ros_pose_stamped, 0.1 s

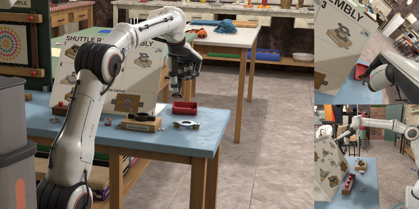R 748 70 904, -2 -1 -100, 100 10 -2, 0, tips 22 55 176, 23 76 177, 9 64 89, -14 61 80, -31 59 72. Base. Camera -699 -724 1334, 82 50 -29, 53 -85 3
pose: {position: {x: 0.7481, y: 0.0699, z: 0.9045}, orientation: {x: -0.672, y: -0.740, z: 0.008, w: 0.005}}
gripper: {position: 0.0000}
thumb: {thumb_x: 0.0215, thumb_y: 0.0545, thumb_z: 0.1758}
index: {index_x: 0.0234, index_y: 0.0756, index_z: 0.1774}
middle: {middle_x: 0.0090, middle_y: 0.0644, middle_z: 0.0894}
ring: {ring_x: -0.0141, ring_y: 0.0612, ring_z: 0.0795}
little: {little_x: -0.0310, little_y: 0.0590, little_z: 0.0722}
base: {forward: 0.0000, left: 0.0000, turn_left: 0.000}

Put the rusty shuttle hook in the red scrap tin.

pose: {position: {x: 0.7918, y: 0.0709, z: 0.8919}, orientation: {x: -0.691, y: -0.723, z: 0.002, w: -0.002}}
thumb: {thumb_x: 0.0234, thumb_y: 0.0678, thumb_z: 0.1715}
index: {index_x: 0.0257, index_y: 0.0629, index_z: 0.1725}
middle: {middle_x: 0.0090, middle_y: 0.0643, middle_z: 0.0892}
ring: {ring_x: -0.0146, ring_y: 0.0609, ring_z: 0.0796}
little: {little_x: -0.0303, little_y: 0.0589, little_z: 0.0728}
base: {forward: -0.0001, left: 0.0000, turn_left: 0.000}
